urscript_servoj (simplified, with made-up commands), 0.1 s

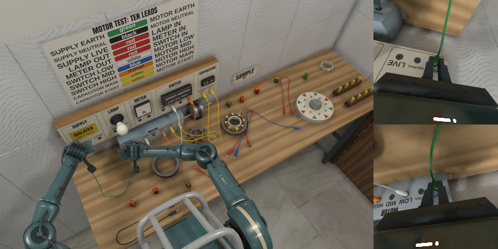R joints 88 7 -101 62 61 -62 66, 663 -15 61, 57 0 -82, 0 100 0, 12. L joints 109 27 -111 71 85 -59 48, 681 179 194, 57 0 -82, 0 100 0, 12. Torso joints 366. Base. Camera -76 72 1288, 50 -27 -83, -48 -88 -1
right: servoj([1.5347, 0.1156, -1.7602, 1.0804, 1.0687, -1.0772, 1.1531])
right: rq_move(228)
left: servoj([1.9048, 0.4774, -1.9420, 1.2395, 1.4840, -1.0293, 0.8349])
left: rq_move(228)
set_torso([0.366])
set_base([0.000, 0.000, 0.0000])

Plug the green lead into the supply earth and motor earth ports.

right: servoj([1.5275, 0.0952, -1.7547, 1.0251, 1.0749, -1.0610, 1.1215])
right: rq_move(255)
left: servoj([1.8863, 0.4547, -1.9348, 1.1847, 1.4930, -1.0223, 0.8042])
left: rq_move(255)
